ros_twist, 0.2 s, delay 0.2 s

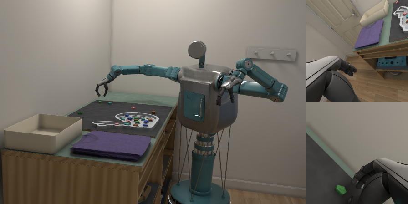R 485 -663 927, 0 1 -100, 70 -71 0, 26, tips 15 27 124, 24 67 125, 6 67 125. L 369 441 1080, 0 0 -100, -100 0 0, 96, tips 15 12 123, 21 -106 124, 4 -106 125. Base. Camera 1696 1480 1406, -61 -76 -21, -79 62 5

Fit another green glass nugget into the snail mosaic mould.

right_twist: {linear: {x: 0.000, y: 0.000, z: 0.000}, angular: {x: 0.00, y: 0.00, z: 0.00}}
right_gripper: {position: 0.026}
right_thumb: {thumb_x: 0.000, thumb_y: 0.000, thumb_z: 0.000}
right_index: {index_x: 0.000, index_y: 0.000, index_z: 0.000}
right_middle: {middle_x: 0.000, middle_y: 0.000, middle_z: 0.000}
left_twist: {linear: {x: 0.000, y: 0.000, z: 0.000}, angular: {x: 0.00, y: 0.00, z: 0.00}}
left_gripper: {position: 0.096}
left_thumb: {thumb_x: 0.000, thumb_y: 0.000, thumb_z: 0.000}
left_index: {index_x: 0.000, index_y: 0.000, index_z: 0.000}
left_middle: {middle_x: 0.000, middle_y: 0.000, middle_z: 0.000}
cmd_vel: {linear: {x: 0.000, y: 0.000}, angular: {z: 0.00}}
